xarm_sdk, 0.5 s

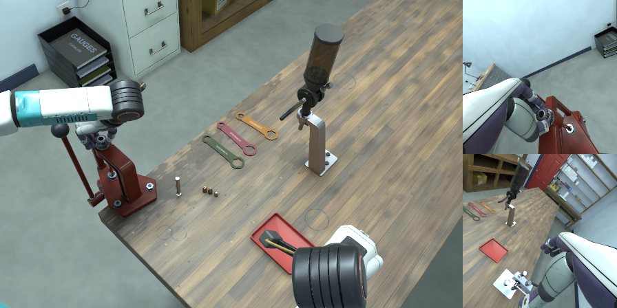R 520 -233 436, 0 0 -100, 100 0 0, 93, tips 15 -10 122, 21 103 119, 4 105 123, -13 105 119, -28 101 98. L 502 402 202, 1 0 -100, 46 -89 0, 19, tips 14 -30 122, 21 -64 123, 4 -63 123, -12 -58 120, -28 -59 108. Camera 205 -257 1085, 46 36 -81, 68 -73 6
right.set_servo_cartesian([520.0, -233.3, 436.4, -179.9, 0.0, 89.9])
right.set_gripper_position(850)
right.move_thumb(14.8, -9.7, 122.0)
right.move_index(21.3, 103.4, 119.1)
right.move_middle(3.9, 105.1, 122.9)
right.move_ring(-12.6, 105.4, 119.5)
right.move_little(-28.4, 101.5, 98.4)
left.set_servo_cartesian([501.5, 401.6, 202.1, 179.9, -0.3, 27.2])
left.set_gripper_position(174)
left.move_thumb(13.9, -29.5, 121.9)
left.move_index(21.5, -64.0, 123.0)
left.move_middle(3.7, -63.3, 123.2)
left.move_ring(-12.3, -57.9, 119.8)
left.move_little(-27.6, -59.3, 107.8)

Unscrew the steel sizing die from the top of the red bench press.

right.set_servo_cartesian([519.5, -232.7, 437.0, -179.9, 0.0, 90.0])
left.set_servo_cartesian([501.0, 403.1, 205.3, 179.9, -0.1, 31.3])
left.set_gripper_position(38)
left.move_thumb(17.1, -40.0, 119.2)
left.move_index(21.2, -57.4, 121.9)
left.move_middle(3.7, -60.0, 122.2)
left.move_ring(-12.3, -57.8, 119.8)
left.move_little(-27.6, -59.3, 107.9)
